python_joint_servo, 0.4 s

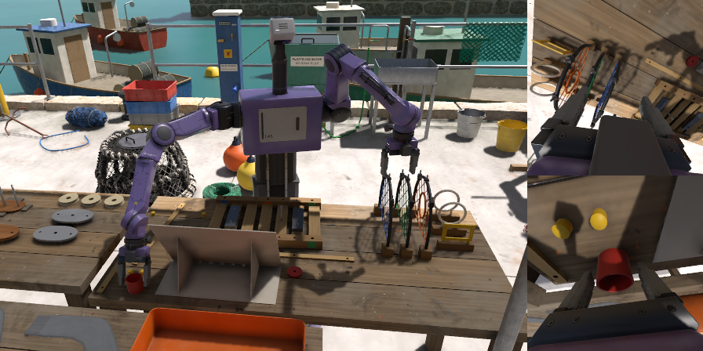R joints 95 58 32 59 124 27 168, 570 -596 37, 41 -9 -91, 21 98 0, 78. L joints 153 -13 -27 100 46 -74 -12, 490 351 347, 0 0 -100, 0 -100 0, 94. Torso joints 829. Base. Camera 1752 -261 1033, -88 10 -46, 12 99 -2
right.servo_j([1.657, 1.014, 0.564, 1.025, 2.156, 0.476, 2.924])
right.gripper.move(0.078)
left.servo_j([2.668, -0.227, -0.478, 1.749, 0.811, -1.288, -0.213])
left.gripper.move(0.094)
torso.move(0.829)
base.move(0.000, 0.000, 0.000)

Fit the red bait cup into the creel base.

right.servo_j([1.680, 1.022, 0.554, 1.037, 2.145, 0.485, 2.923])
right.gripper.move(0.045)
